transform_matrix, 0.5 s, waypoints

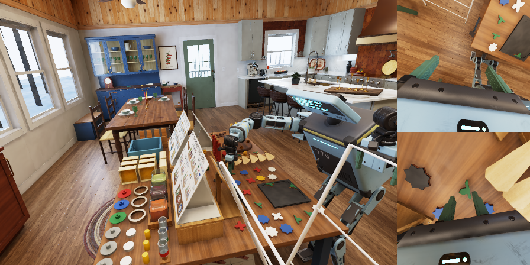R 625 -276 45, -1 0 -100, -68 -73 1, 39. L 364 379 322, 0 0 -100, 0 -100 0, 110. Base. Camera 1159 812 763, -27 -90 -35, -95 31 -6
right matrix: 0.729 -0.685 -0.006 0.625 -0.685 -0.729 -0.005 -0.276 -0.001 0.007 -1.000 0.045; gripper: 0.039
left matrix: 1.000 0.001 0.001 0.364 0.001 -1.000 0.000 0.379 0.001 0.000 -1.000 0.322; gripper: 0.110
base: 0.000 0.000 0.000

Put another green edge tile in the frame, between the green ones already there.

right matrix: 0.729 -0.684 0.000 0.627 -0.684 -0.729 -0.008 -0.280 0.006 0.006 -1.000 0.017
